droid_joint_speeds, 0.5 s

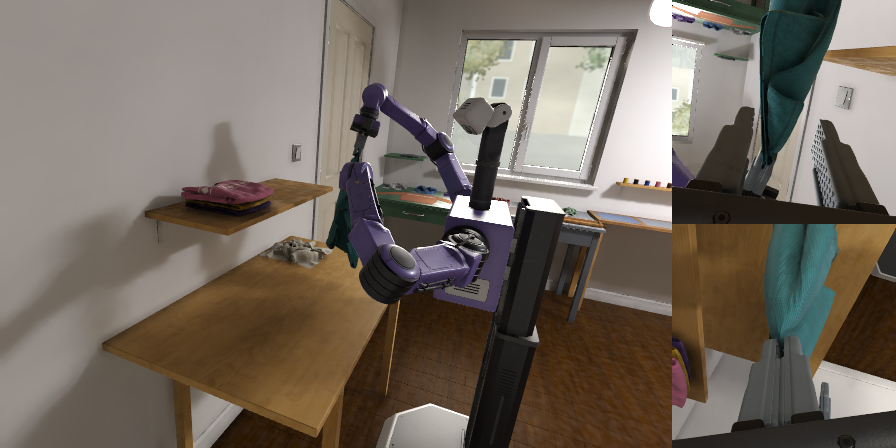R joints 146 27 72 69 101 121 71, 477 -96 510, 12 32 -94, -89 -38 -24, 4. L joints 101 69 109 128 -45 -42 -1, 427 55 429, 33 -91 -26, 94 34 0, 45. Torso joints 667. Base. Camera 73 1133 638, 34 -90 -29, -93 -37 7

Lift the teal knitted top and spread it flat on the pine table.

[-0.06, 0.13, 0.11, 0.10, 0.07, -0.12, -0.30, 0.97, -0.13, -0.09, 0.09, -0.16, 0.35, -0.15, -0.35, 0.52, 0.000, 0.000, 0.000, 0.000]
